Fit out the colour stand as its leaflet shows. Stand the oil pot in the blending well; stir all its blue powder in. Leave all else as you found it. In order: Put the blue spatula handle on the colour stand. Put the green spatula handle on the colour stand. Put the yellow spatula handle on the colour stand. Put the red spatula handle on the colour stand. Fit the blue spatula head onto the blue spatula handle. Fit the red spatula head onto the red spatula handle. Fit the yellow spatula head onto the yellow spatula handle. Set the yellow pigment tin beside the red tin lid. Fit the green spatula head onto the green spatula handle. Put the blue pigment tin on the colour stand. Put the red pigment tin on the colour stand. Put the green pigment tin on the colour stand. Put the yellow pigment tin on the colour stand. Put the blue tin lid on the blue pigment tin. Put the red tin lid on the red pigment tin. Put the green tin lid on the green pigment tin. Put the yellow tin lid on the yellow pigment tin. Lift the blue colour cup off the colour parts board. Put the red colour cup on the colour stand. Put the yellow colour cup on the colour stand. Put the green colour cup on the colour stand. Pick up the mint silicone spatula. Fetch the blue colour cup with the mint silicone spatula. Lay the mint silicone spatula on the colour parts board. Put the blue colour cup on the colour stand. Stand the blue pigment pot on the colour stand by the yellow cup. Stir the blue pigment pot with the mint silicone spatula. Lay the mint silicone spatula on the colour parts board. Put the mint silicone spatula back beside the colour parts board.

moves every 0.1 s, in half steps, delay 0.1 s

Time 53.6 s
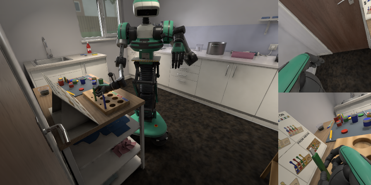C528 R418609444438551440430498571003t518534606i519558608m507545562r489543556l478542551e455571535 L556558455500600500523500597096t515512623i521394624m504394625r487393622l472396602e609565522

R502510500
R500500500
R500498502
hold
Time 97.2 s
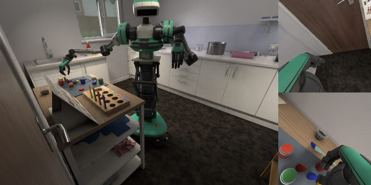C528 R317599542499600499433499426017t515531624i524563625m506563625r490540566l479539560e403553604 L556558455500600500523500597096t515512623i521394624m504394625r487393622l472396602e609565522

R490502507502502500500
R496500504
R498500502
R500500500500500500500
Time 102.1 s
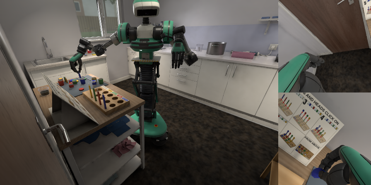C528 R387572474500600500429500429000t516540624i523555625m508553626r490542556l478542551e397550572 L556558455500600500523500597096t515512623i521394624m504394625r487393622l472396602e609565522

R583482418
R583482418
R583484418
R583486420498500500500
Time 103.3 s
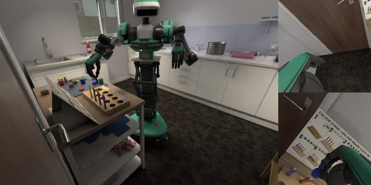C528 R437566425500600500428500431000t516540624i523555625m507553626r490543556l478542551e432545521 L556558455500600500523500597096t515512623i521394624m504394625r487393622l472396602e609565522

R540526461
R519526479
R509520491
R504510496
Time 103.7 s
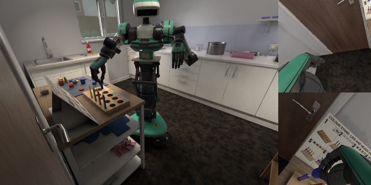C528 R443570419500600500428500431000t516540624i523555625m507553625r490543556l478542551e439543517 L556558455500600500523500597096t515512623i521394624m504394625r487393622l472396602e609565522

hold
hold
R500500500
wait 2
R500502500500498500500
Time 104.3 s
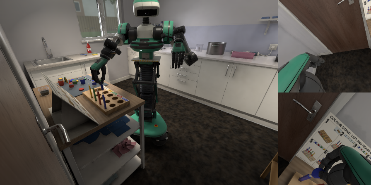C528 R444571419500600500428499431000t516540624i523555625m507553625r490543556l478542551e439544517 L556558455500600500523500597096t515512623i521394624m504394625r487393622l472396602e609565522

R500504500498492502500
R500508500498488502500
R500510500496486502500
R500510500496486502500
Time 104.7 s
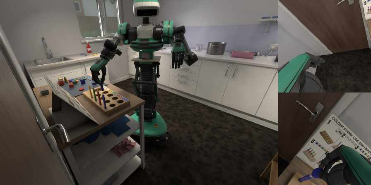C528 R444573419499600498433498426000t516540624i523555625m507553625r490543556l478542551e437545519 L556558455500600500523500597096t515512623i521394624m504394625r487393622l472396602e609565522

R500510500496486504500e483508511
R500508500498490502500t501514495
R498510500498494502500
R500510500
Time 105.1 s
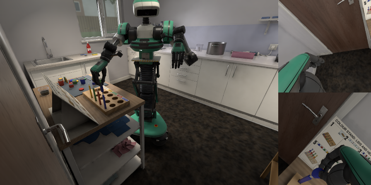C528 R443575419497600496439495421000t516540624i523555625m506553625r490543556l478542551e435547520 L556558455500600500523500597096t515512623i521394624m504394625r487393622l472396602e609565522

R500510500
R500508500
R500508500
R500508500
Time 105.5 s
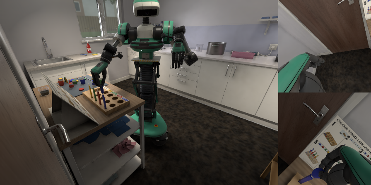C528 R443577418497600496439494421000t516540624i523555625m506553625r490543556l478542551e435548521 L556558455500600500523500597096t515512623i521394624m504394625r487393622l472396602e609565522

R500510502
R500512502
R500514500
R500516500
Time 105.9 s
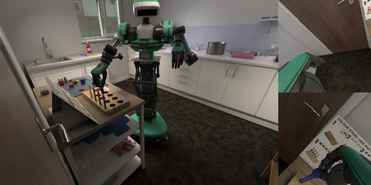C528 R444578419497600496439494421000t516540624i523555625m506553625r490543556l478542551e435548521 L556558455500600500523500597096t515512623i521394624m504394625r487393622l472396602e609565522

R500516500
R498518500
R498520500
R498524500
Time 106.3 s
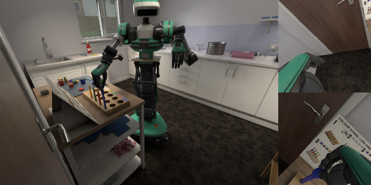C528 R444580419497600495439494421000t516540624i523555625m506553625r490543556l478542551e435549521 L556558456500600500523500597096t515512623i521394624m504394625r487393622l472396602e609565522

R500524500
R500524502
R500526502
hold
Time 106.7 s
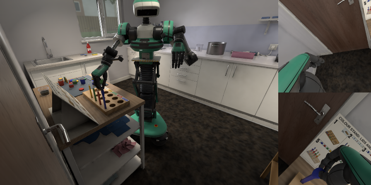C528 R444580419496600494439493421000t516540624i523555625m506552625r490543556l478542551e435549522 L556558456500600500523500597096t515512623i521394624m504394625r487393622l472396602e609565522

R498502498t501515494m499492496
hold
hold
hold
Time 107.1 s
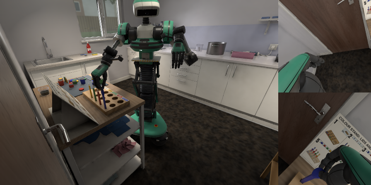C528 R443580418497600495439494421000t516540624i523555625m506553625r490543556l478542551e435549521 L556558455500600500523500597096t515512623i521394624m504394625r487393622l472396602e609565522

hold
hold
R498502500t500508498i499497499m500496499
R498500500t499500500i500499500m500499500
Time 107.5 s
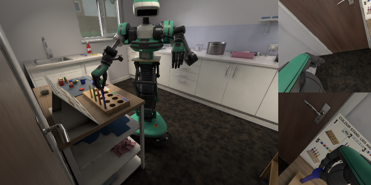C528 R444580418497600495439494421000t516540624i523555625m506553625r490543556l478542551e435549521 L556558456500600500523500597096t515512623i521394624m504394625r487393622l472396602e609565522

Rt500499500i500501500m500501500
Rt500499500i500502500m500502500
Rt500498500i500503500m500503500
R500496500t500498500i500503500m500503500
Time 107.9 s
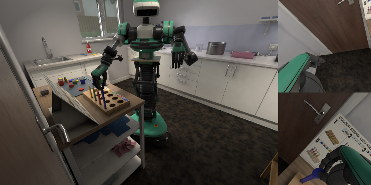C528 R443580419497600496439495421004t515538624i523558625m506555626r490543556l478542551e435549521 L556558455500600500523500597096t515512623i521394624m504394625r487393622l472396602e609565522

R500480500t500493500i500506500m500508500r500498503l500499503
R496462504t500494500i500504500r500497504
R477456522r500498507l501498506
R455462545502502500500l500499503
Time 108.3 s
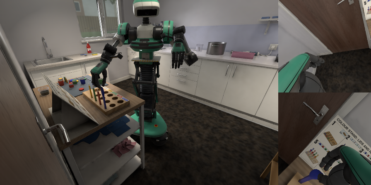C528 R442574420497600495439494421016t515531624i523562625m506563626r490540560l478540554e433548522 L556558455500600500523500597096t515512623i521394624m504394625r487393622l472396602e609565522

R434478566r500500504
R423490577502502498500r500500502l500500502
R415498584r500500502
R415498584r500500502
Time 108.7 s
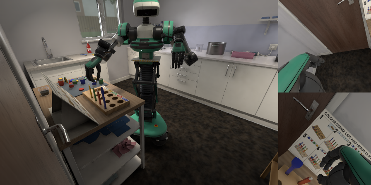C528 R427571434497600496438495422017t515531624i523562625m506563626r490540564l478540557e420553533 L556558455500600500523500597096t515512623i521394624m504394625r487393622l472396602e609565522

R417500584502502500500l500500502e433508579
R419500583
R417500584502502498500
R417500584l501499501
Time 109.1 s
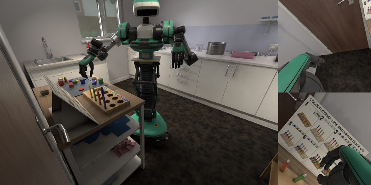C528 R410571451497600496437495423017t515531624i523562625m506563626r490540566l478540559e408554550 L556558455500600500523500597096t515512623i521394624m504394625r487393622l472396602e609565522

R415502584504502498500
R417502582
R417502582
R419500581
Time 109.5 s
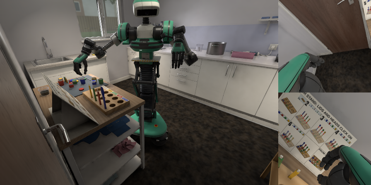C528 R393572467498600497436497423017t515531624i523562625m506563626r490540566l479539560e398551568 L556558455500600500523500597096t515512623i521394624m504394625r487393622l472396602e609565522

R419500581502502500500
R419502581
R419504581
R419504579
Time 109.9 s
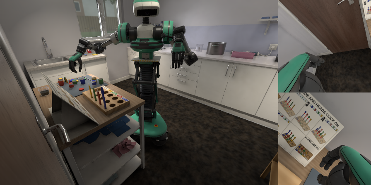C528 R376573484498600498435497424017t515531624i523562625m506563626r490540566l479539560e393543587 L556558455500600500523500597096t515512623i521394624m504394625r487393622l472396602e609565522

R419506579502502498500
R419510579
R417514582
R417516582502502500500
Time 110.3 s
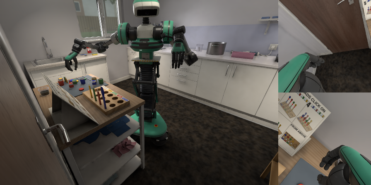C528 R360574500499600498434498425017t515531624i523562625m506563626r490540566l479539560e397547599 L556558455500600500523500597096t515512623i521394624m504394625r487393622l472396602e609565522

R417520582
R419524579502502500500
R421530577502502500500
R423534577502502500500
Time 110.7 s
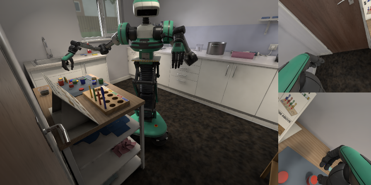C528 R343579516500600499433499425017t515531624i523562625m506563626r490540566l479539560e402551604 L556558455500600500523500597096t515512623i521394624m504394625r487393622l472396602e609565522

R425544575502502500500e509504515
R428556569e507502512
R440568558502502500500
R455574545
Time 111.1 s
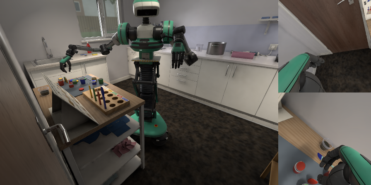C528 R329590530501600500433501426017t515531624i523562625m506563626r490540566l479539560e403552606 L556558455500600500523500597096t515512623i521394624m504394625r487393622l472396602e609565522

R474564528500502502500
R487548513500502502500
R496530504
R498516500
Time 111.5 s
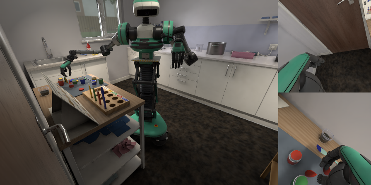C528 R325601534501600500432501427017t515531624i523562625m506563626r490540566l479539560e404554605 L556558455500600500523500597096t515512623i521394624m504394625r487393622l472396602e609565522

R500506500
R500502500
hold
hold
R500500500
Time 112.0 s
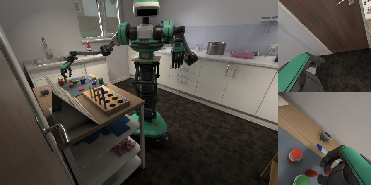C528 R325602534500600500432500427017t515531624i523562625m506563626r490540566l479539560e405555605 L556558455500600500523500597096t515512623i521394624m504394625r487393622l472396602e609565522

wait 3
R500516496500502500500
R498532494500504500500
R500546494
R500544498
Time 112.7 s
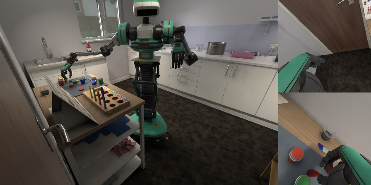C528 R325607533501600500431501428017t515531624i523562625m506563626r490540566l479539560e405556604 L556558455500600500523500597096t515512623i521394624m504394625r487393622l472396602e609565522

R500540500
R500532500t500503500i500497500m500496500
R500520500498500502500t500505500i500495500m500494500
R500510500t500505500
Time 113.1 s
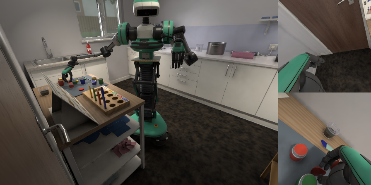C528 R325614533500600500431500428012t515533625i523560625m506560626r490540566l479539560e406558602 L556558455500600500523500597096t515512623i521394624m504394625r487393622l472396602e609565522

Rt500505500i500495500m500494500
R500500500t500505500i500495500m500494500
Rt499505500i500495500m500494500
Rt499500500i500496500m500499499
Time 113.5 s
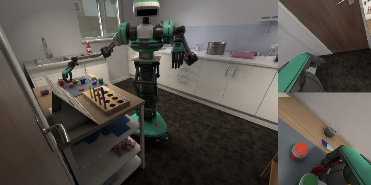C528 R325614533500600500431499428003t515536625i524555626m506554627r490540566l479539560e406558602 L556558455500600500523500597096t515512623i521394624m504394625r487393622l472396602e609565522

Rt500509497i499497498m500496497r500500499l500501499
Rt502517493i499494497m499493495r500500497l500500498
Rt503523491i498492496m499490495l501500497
Rt502521491m499490495r500500497l501500497
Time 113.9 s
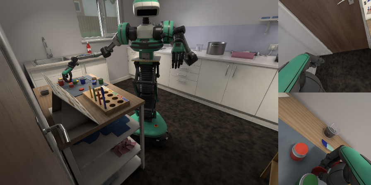C528 R325615533500600500431500428001t515538624i524555625m506554625r490540564l479539558e406558602 L556558455500600500523500597096t515512623i521394624m504394625r487393622l472396602e609565522

Rt502520492i498490496m499489495r500500497
R500488500r500500497l501500497
R500468500r500500497l500500498
R506444496
